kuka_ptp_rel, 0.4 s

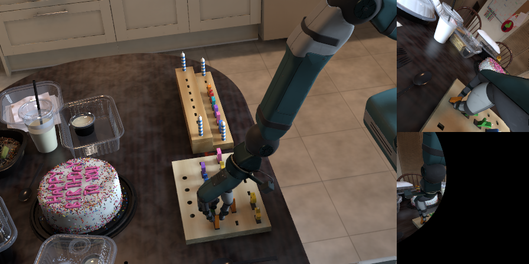R joints -90 52 105 -14 0, 50 573 53, 0 0 -100, 1 100 0, 1, tips 15 35 125, 16 57 126, 6 44 74. Torso joints 664. Base. Camera -794 699 1016, 77 -9 -63, -16 -99 -6

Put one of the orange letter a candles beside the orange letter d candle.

PTP_REL {A1 -0.03, A2 -8.46, A3 4.84, A4 3.61, A5 0.02}
GRIP(0.0)
SET_middle({middle_x 0.0, middle_y 0.0, middle_z -1.1})
